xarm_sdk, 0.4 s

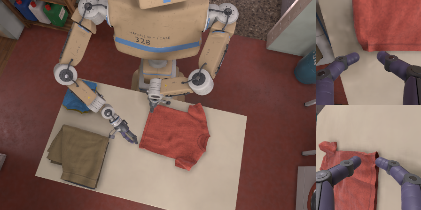R 521 -104 64, 56 56 -61, -12 -67 -73, 21, tips 0 -19 146, 0 19 147. L 300 -9 56, -1 -7 -100, 98 -17 0, 26, tips 0 21 146, 0 -22 146. Base. Camera 643 33 1263, -27 -1 -96, -6 100 0
right.set_servo_cartesian([521.3, -104.1, 63.8, -129.9, -17.9, -30.4])
right.set_gripper_position(143)
right.move_thumb(0.0, -19.2, 146.1)
right.move_index(0.0, 18.6, 146.5)
left.set_servo_cartesian([299.8, -9.3, 56.4, 179.9, 3.9, 80.0])
left.set_gripper_position(178)
left.move_thumb(0.0, 21.3, 145.9)
left.move_index(0.0, -21.6, 146.1)
base.move(0.0, 0.0, 0.0)

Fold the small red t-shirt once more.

right.set_servo_cartesian([518.6, -115.3, 109.8, -135.6, -18.6, -27.7])
right.move_index(0.0, 18.5, 146.6)
left.set_servo_cartesian([304.3, -0.1, 104.9, 180.0, 4.8, 79.7])
left.move_index(0.0, -21.7, 146.1)
base.move(0.0, -0.2, 0.0)
